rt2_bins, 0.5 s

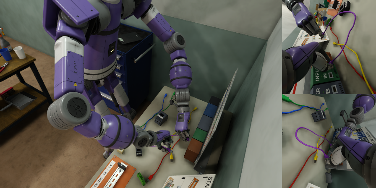R 470 -164 761, 58 2 -82, 1 100 3, 1, tips 16 35 124, 16 58 125, 6 45 63, -11 43 56. L 523 -40 731, 57 -3 -82, 0 100 -3, 1, tips 16 -36 124, 16 -59 125, 7 -45 63, -10 -43 56. Base. Camera 562 -591 1526, -36 62 -70, 85 52 2

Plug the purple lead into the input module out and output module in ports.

0 128 128 128 128 128 128 255 128 128 128 128 128 128 128 128 128 128 128 128 133 129 130 128 128 128 254 130 111 118 132 144 118 128 128 129 128 128 128 128 128 128
